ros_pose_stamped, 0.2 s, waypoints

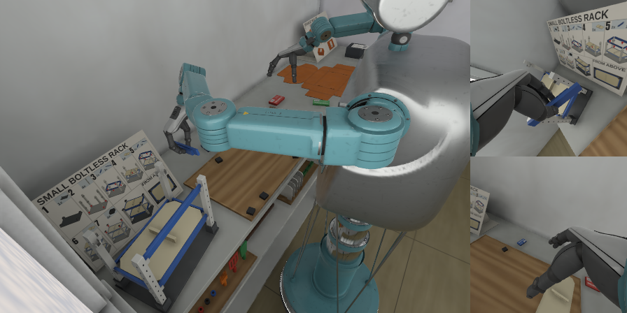R 412 -301 353, 8 39 -92, 99 -15 2, 96, tips 15 -12 123, 21 106 124, 4 106 125. L 548 202 305, -19 -1 -98, -27 -96 6, 10, tips 15 -33 124, 21 -59 126, 4 -59 125. Base. Camera 54 698 835, 40 -65 -65, -88 -48 -6
right_pose: {position: {x: 0.4115, y: -0.3011, z: 0.3535}, orientation: {x: -0.742, y: -0.639, z: -0.160, w: 0.127}}
right_gripper: {position: 0.0960}
right_thumb: {thumb_x: 0.0151, thumb_y: -0.0120, thumb_z: 0.1231}
right_index: {index_x: 0.0212, index_y: 0.1056, index_z: 0.1243}
right_middle: {middle_x: 0.0041, middle_y: 0.1063, middle_z: 0.1253}
left_pose: {position: {x: 0.5484, y: 0.2023, z: 0.3054}, orientation: {x: 0.985, y: -0.139, z: -0.096, w: 0.017}}
left_gripper: {position: 0.0103}
left_thumb: {thumb_x: 0.0145, thumb_y: -0.0333, thumb_z: 0.1242}
left_index: {index_x: 0.0207, index_y: -0.0587, index_z: 0.1258}
left_middle: {middle_x: 0.0042, middle_y: -0.0587, middle_z: 0.1250}
base: {forward: 0.0000, left: 0.0000, turn_left: 0.000}

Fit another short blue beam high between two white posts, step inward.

right_pose: {position: {x: 0.4115, y: -0.3011, z: 0.3538}, orientation: {x: -0.742, y: -0.639, z: -0.160, w: 0.126}}
right_thumb: {thumb_x: 0.0150, thumb_y: -0.0120, thumb_z: 0.1231}
left_pose: {position: {x: 0.5479, y: 0.2357, z: 0.3203}, orientation: {x: 0.995, y: -0.061, z: -0.073, w: 0.006}}
left_gripper: {position: 0.0000}
left_thumb: {thumb_x: 0.0150, thumb_y: -0.0449, thumb_z: 0.1206}
left_index: {index_x: 0.0211, index_y: -0.0522, index_z: 0.1232}
left_middle: {middle_x: 0.0044, middle_y: -0.0539, middle_z: 0.1228}
